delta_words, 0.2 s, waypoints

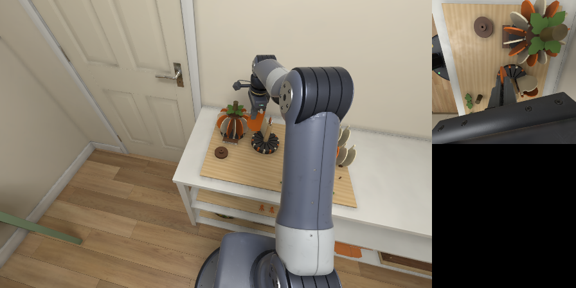R 160 545 579, 0 100 0, -8 0 100, 3. Base. Camera 1588, 0 79 61, 100 0 0

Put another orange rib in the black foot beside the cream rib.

R right 14 down 11 away 36 cw 21 close 3 B500500500
